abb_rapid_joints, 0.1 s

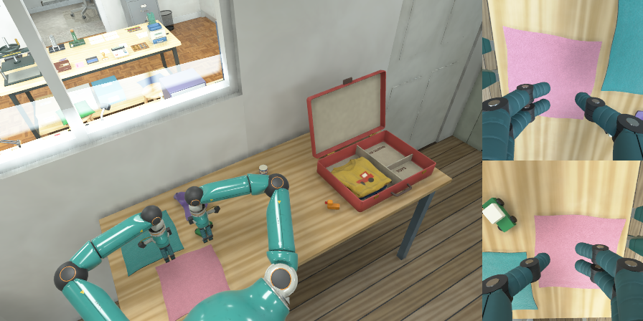R joints 135 62 -84 108 -66 89 74, 449 -98 216, 1 0 -100, -100 -1 -1, 29, tips 0 -24 145, 12 23 147, -12 22 147. L joints 135 56 -83 105 -66 89 78, 446 64 211, 0 0 -100, 100 1 0, 29, tips 0 24 145, 12 -23 146, -12 -23 147. Torso joints 394. Base. Camera -380 56 1334, 68 -29 -67, -46 -88 -9
T_ROB_R: MoveAbsJ [134.8,62.2,-83.8,107.9,-65.6,89.4,73.9], vmax, fine, tool0;
T_ROB_R: g_MoveTo 29.3;
T_ROB_R: Set_thumb [0.0,-23.7,145.2];
T_ROB_R: Set_index [11.5,23.0,146.7];
T_ROB_R: Set_middle [-11.5,22.3,146.6];
T_ROB_L: MoveAbsJ [134.8,56.1,-83.2,104.9,-65.6,89.2,77.9], vmax, fine, tool0;
T_ROB_L: g_MoveTo 29.2;
T_ROB_L: Set_thumb [0.0,23.7,145.3];
T_ROB_L: Set_index [11.5,-22.6,146.4];
T_ROB_L: Set_middle [-11.5,-22.6,146.9];
Set_torso [393.7];
Set_base [0.0,0.0,0.0];

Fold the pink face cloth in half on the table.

T_ROB_R: g_MoveTo 29.1;
T_ROB_R: Set_thumb [0.0,-24.3,145.2];
T_ROB_R: Set_index [11.5,23.4,147.0];
T_ROB_R: Set_middle [-11.5,22.7,146.5];
T_ROB_L: g_MoveTo 29.5;
T_ROB_L: Set_thumb [0.0,23.9,145.2];
T_ROB_L: Set_index [11.5,-22.9,147.1];
T_ROB_L: Set_middle [-11.5,-22.3,146.8];
Set_base [0.0,10.9,0.0];
